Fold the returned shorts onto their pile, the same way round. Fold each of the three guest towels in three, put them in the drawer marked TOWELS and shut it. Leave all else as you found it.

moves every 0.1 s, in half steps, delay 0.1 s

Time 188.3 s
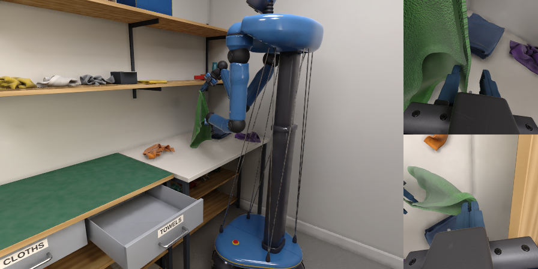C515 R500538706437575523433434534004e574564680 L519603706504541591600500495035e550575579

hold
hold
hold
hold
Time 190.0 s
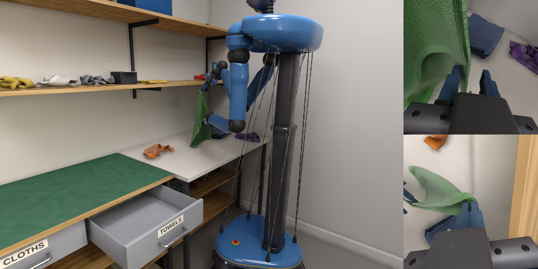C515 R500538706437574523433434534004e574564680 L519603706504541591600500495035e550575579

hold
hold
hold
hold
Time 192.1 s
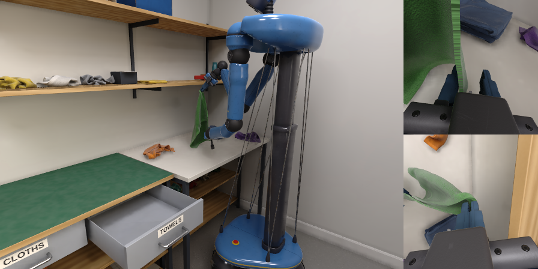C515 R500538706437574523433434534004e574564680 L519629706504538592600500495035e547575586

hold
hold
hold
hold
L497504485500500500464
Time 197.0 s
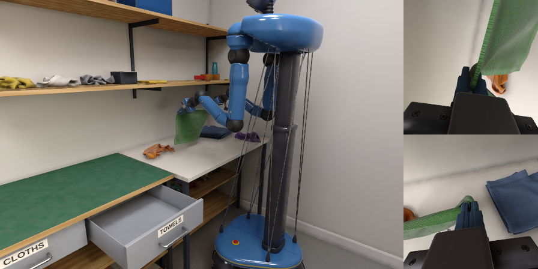C515 R517575736436557551562500578004e616575666 L461575666436557551545582465007e548575583

hold
hold
hold
hold
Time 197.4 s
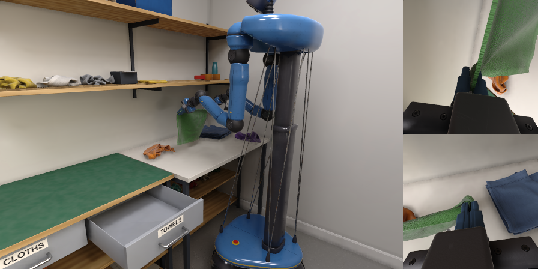C515 R517575736436557551562500579004e616575666 L461575666436557551544582464007e548575583

hold
hold
hold
hold
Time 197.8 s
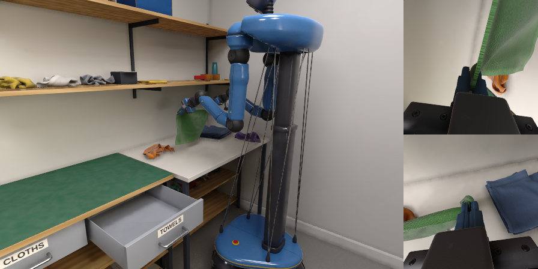C515 R517575736436557551562500579004e616575666 L461575666436557551545582464007e548575583

hold
L500498500
hold
hold
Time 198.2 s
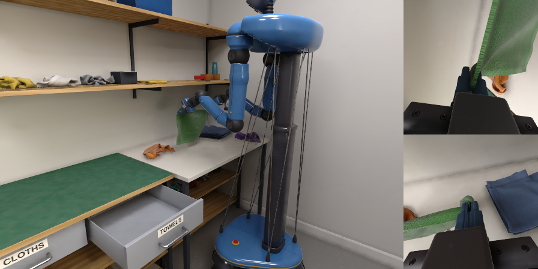C515 R517575736436557551562500579004e616575666 L461575666436557551545582464007e548575583

hold
hold
hold
hold
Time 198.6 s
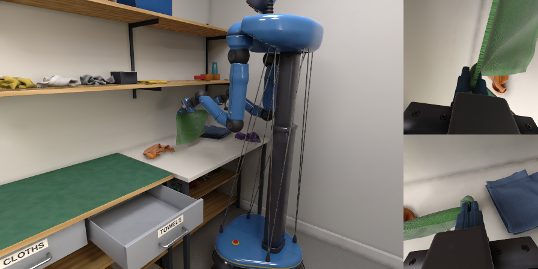C515 R517575736436557551562500579004e616575666 L461575666436557551545582464007e548575583

hold
hold
hold
hold
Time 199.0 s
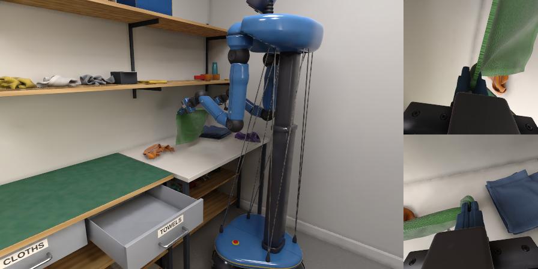C515 R517575736436557551562500579004e616575666 L461575666436557551545582464007e548575583

hold
hold
hold
hold
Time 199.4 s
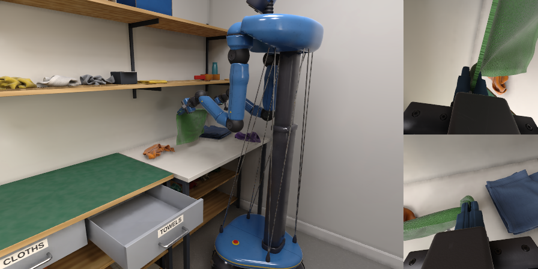C515 R517575736436557551562500579004e616575666 L461575666436557551545582464007e548575583

hold
hold
hold
hold
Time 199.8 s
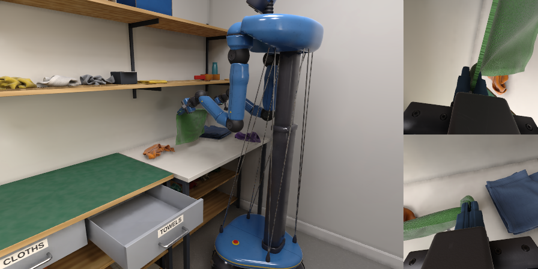C515 R517575736436557551562500579004e616575666 L461575666436557551545582464007e548575583

hold
hold
hold
hold
hold
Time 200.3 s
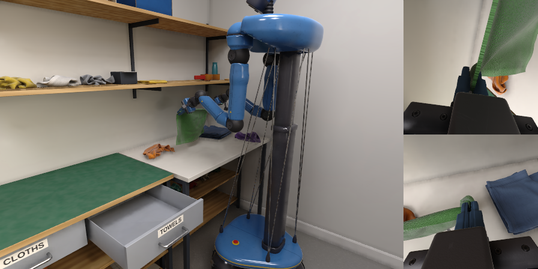C515 R517575736436557551562500579004e616575666 L461575666436557551545582464007e548575583

hold
R502504499499500498500 L502504499499500498500
R509528496495500496500 L505528492497500495500
R518552491493502493500 L512550485495500492500
R529552481492502491500 L525552476493500493500
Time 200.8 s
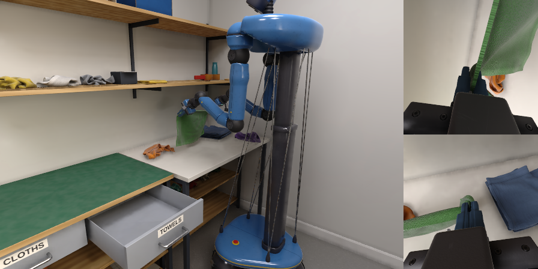C515 R518580735437560549562500579004e616575666 L462579665437560550547580463007e548575582

R537542473495500492500 L535540470493500493500
R540536469496500493500 L540536467495500492500
R541534468496500493500 L540536467495500492500
R541536471493500493500 L539538468493500493500
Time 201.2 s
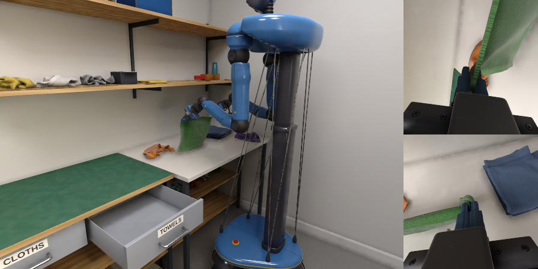C515 R526589729441566546562500579004e624574661 L470589659441566547552575460007e554574576

R539538472493500493500 L537536469494502494500
R535536473495502492500 L535536473496502493500
R531536475496502493500 L531536475495500492500
R531536478496500493500 L530536476493500493500
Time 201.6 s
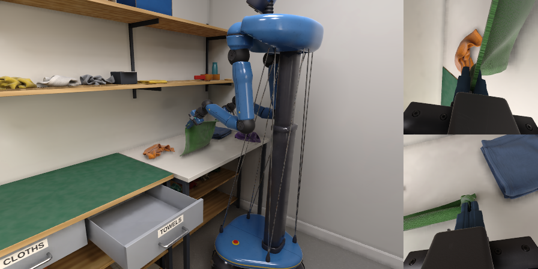C515 R534597723445571544562500578004e632573656 L478597652444570544555571456007e561573568

R531536478493500493500 L531536475493500493500
R532536477493500493500 L531534475495500492500
R532536477495500492500 L531534475495500492500
R531534478496502493500 L531536475495500492500
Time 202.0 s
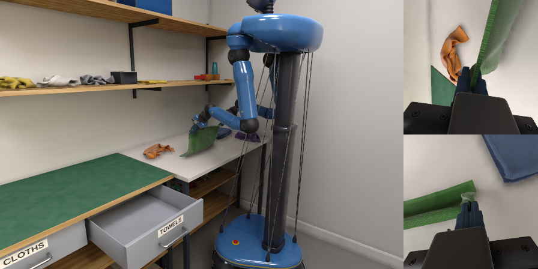C515 R541606718449576540562501579004e638571652 L484605647448575541559566453007e565571563

R531534475496502493500 L530536476495500492500
R531536475495500492500 L530538476495500492500
R531540478492500491500 L531538475493500493500
R531542478492500491500 L531540475492502491500
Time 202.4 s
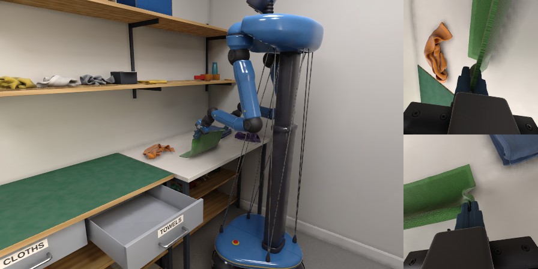C515 R548614712453580537562500578004e643569650 L491613641453580537563560451007e568569558

R532540477493500490500 L530540476493502490500
R531538475493500490500 L531540475493500490500
R531540475492500491500 L531538475492500491500
R531540478493502493500 L531538475492500491500
